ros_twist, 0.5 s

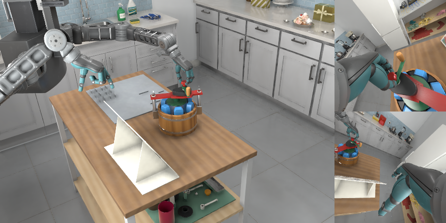R 399 -400 493, 0 0 -100, 98 18 0, 72, tips 15 -12 123, 16 105 124, 7 44 75, -10 40 66. L 697 95 272, -1 1 -100, -87 49 1, 22, tips 17 -28 124, 24 -66 125, 6 -66 125, -10 -43 55. Base. Camera 783 -1484 1035, -10 85 -51, 99 8 -6

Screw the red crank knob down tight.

right_twist: {linear: {x: 0.000, y: 0.000, z: 0.000}, angular: {x: 0.00, y: 0.00, z: 0.00}}
right_gripper: {position: 0.071}
right_thumb: {thumb_x: 0.000, thumb_y: 0.000, thumb_z: 0.000}
right_index: {index_x: 0.000, index_y: 0.000, index_z: 0.000}
right_middle: {middle_x: 0.000, middle_y: 0.000, middle_z: 0.000}
right_ring: {ring_x: 0.000, ring_y: 0.000, ring_z: 0.000}
left_twist: {linear: {x: 0.001, y: 0.000, z: 0.003}, angular: {x: 0.00, y: -0.02, z: -0.73}}
left_gripper: {position: 0.007}
left_thumb: {thumb_x: -0.003, thumb_y: 0.000, thumb_z: -0.001}
left_index: {index_x: 0.000, index_y: 0.000, index_z: 0.000}
left_middle: {middle_x: 0.000, middle_y: 0.000, middle_z: 0.000}
left_ring: {ring_x: 0.000, ring_y: 0.000, ring_z: 0.000}
cmd_vel: {linear: {x: 0.000, y: 0.000}, angular: {z: 0.000}}
